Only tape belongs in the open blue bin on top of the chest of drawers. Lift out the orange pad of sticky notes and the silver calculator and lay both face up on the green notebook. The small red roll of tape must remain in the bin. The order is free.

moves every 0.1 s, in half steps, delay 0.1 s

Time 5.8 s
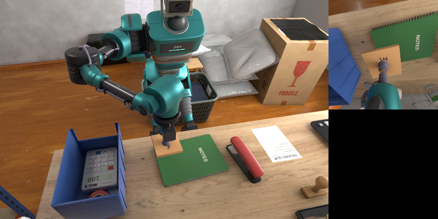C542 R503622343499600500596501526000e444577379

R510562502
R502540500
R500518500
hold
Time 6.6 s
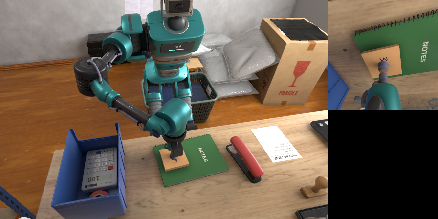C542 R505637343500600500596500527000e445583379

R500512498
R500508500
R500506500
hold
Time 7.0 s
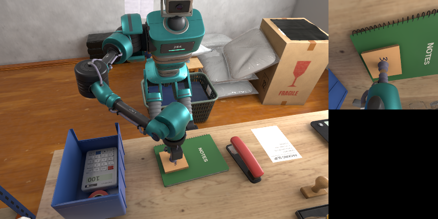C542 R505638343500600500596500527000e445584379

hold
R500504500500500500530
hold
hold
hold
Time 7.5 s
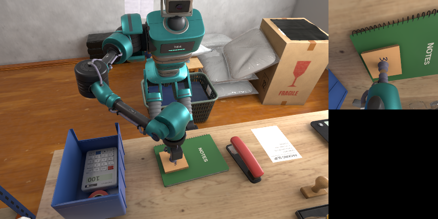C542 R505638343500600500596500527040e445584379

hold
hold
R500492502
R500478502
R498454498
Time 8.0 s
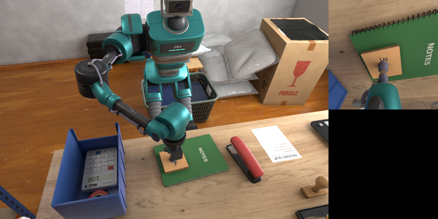C542 R505637343500600500596500527040e444583379

R494430496
R480414495500502500500e486454507
R462404490500504500500e474450513
R441410484500506500500e465458517
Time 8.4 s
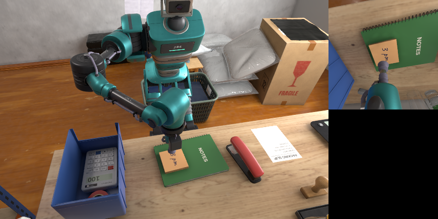C542 R500618342500600499597500526040e441574380

R423422479498506500500
R409440476498506500500
R401454474498508500500
R395470472498508500500
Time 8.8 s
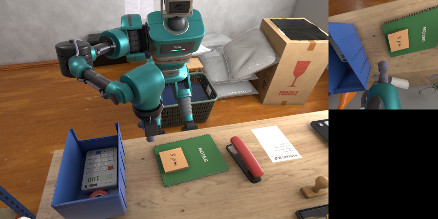C542 R483605338501600498598500521040e430569386

R391486470498508500500
R395510470498508500500
R403540474498508500500
R423570479498506500500
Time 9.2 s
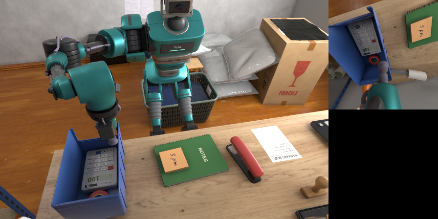C542 R460604331501600496599499515040e420572391

R447594486498506500500e473532515
R470598491498504500500
R484590497498502500500
R494570498
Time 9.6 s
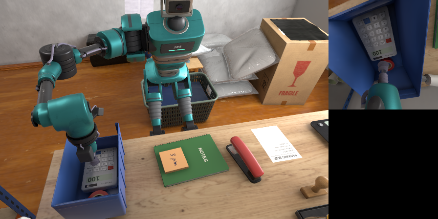C542 R449624329501600495599499512040e416580393

R498546500
R500526500
R500510500
hold
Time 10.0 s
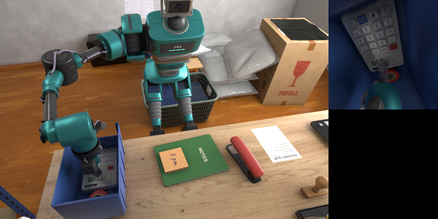C542 R449633329501600495599499512040e416582393

hold
R502512500500500500460
R502522500
R502522500
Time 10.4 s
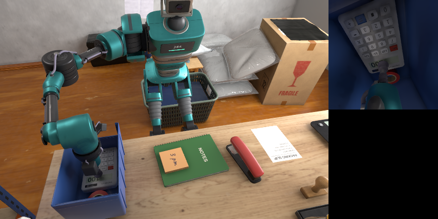C542 R449636329501600495599499512000e416583392

R500518500
R500512498
hold
R500504500
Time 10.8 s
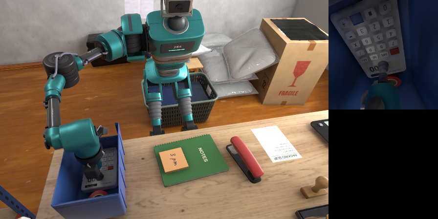C542 R449638328501600495599499512000e416584392

hold
hold
R500486498
R502466496
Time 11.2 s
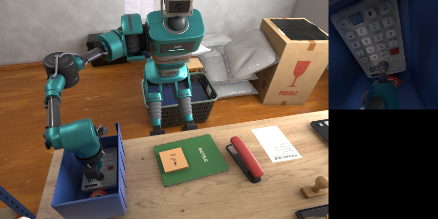C542 R449637328501600495599499512000e416584392

R502436494
R502412492
R502392494
R502382500500498502500
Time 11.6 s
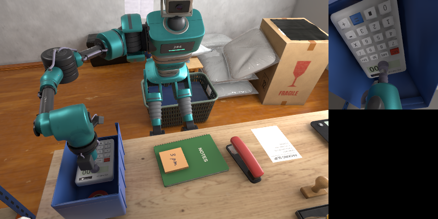C542 R450619327502600495599499512000e417577392

R504378502
R514384501500498500500e526444495
R548410508
R583440519500498500500
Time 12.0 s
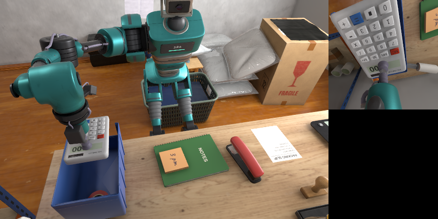C542 R457593328501600494599499513000e423566391

R605474522502496500500
R615498524502496500500
R619510523500496500500
R619510521
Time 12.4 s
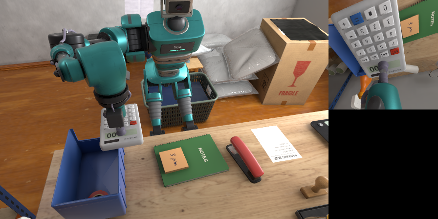C542 R479592333501600495599500516000e433564386

R619512519500498498500
R617516519502496498500
R617524519500496500500e581500481
R613534518e581506485
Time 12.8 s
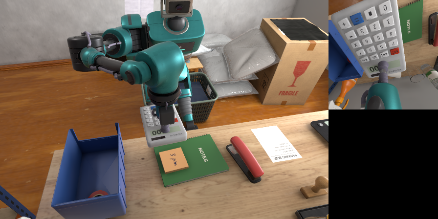C542 R506596337501600495598500518000e450564381

R605550516500498498500e576520487
R595566514500496498500e572528489
R579584513
R560598510
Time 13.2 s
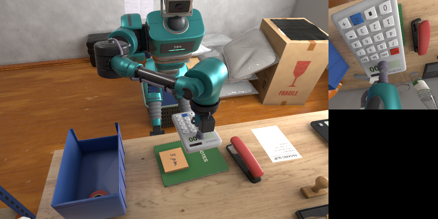C542 R527611340501600495598500520000e466570378

R534598505
R516588503
R506564502
R500540500
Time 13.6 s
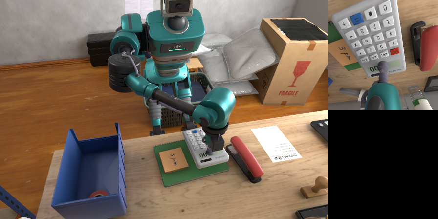C542 R532629341502600495598499520000e470580377

R498518500
hold
hold
R498508498
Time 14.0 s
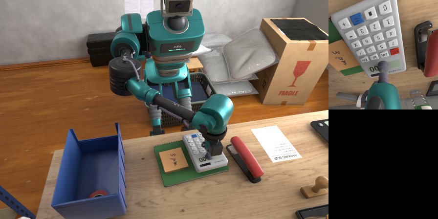C542 R532632341502600495598499520000e470581377

R498518498
R498518498
R500512500
R500508500
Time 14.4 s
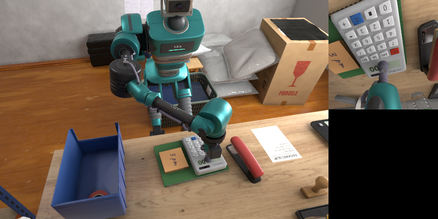C542 R532636341502600495598499520000e470583377

R500506500
hold
hold
R500504500500500500530
hold
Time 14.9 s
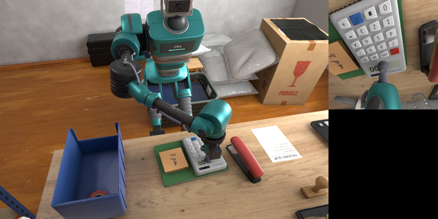C542 R532636341502600495598499520000e470583377

hold
hold
hold
hold
R500492500
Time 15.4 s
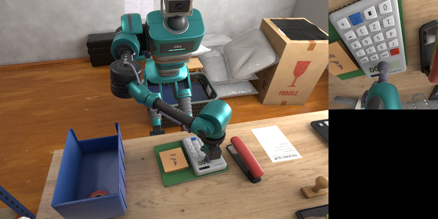C542 R532636341502600495598499520040e470584377

R500478500
R500456500
R500434500
R496416504
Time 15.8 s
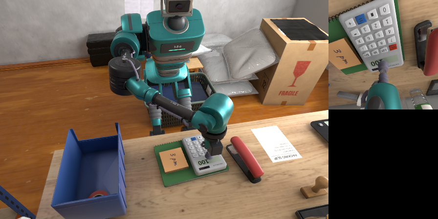C542 R532627341502600495598499520040e470579377

R492404512
R483406525
R474420541
R470442549
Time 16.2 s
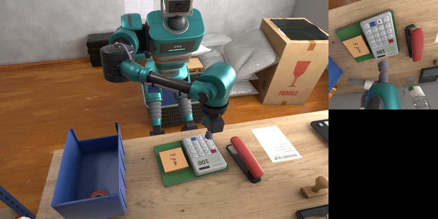C542 R528607346502600494598499520040e464569378

R472468547e456472508
R479486533e470484505
R491496514
R498500502
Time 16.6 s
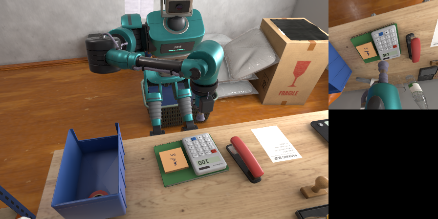C542 R524602354502600494598499520040e457565380

hold
hold
hold
hold
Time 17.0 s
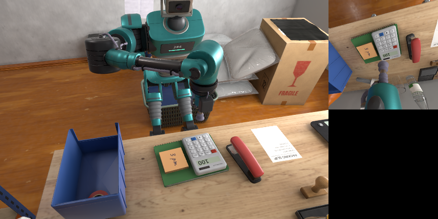C542 R524602354502600495598499520040e457565380

hold
hold
hold
hold
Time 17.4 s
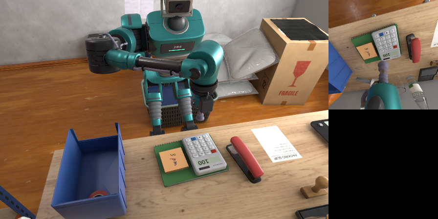C542 R524602354502600495598499520040e457565379

done
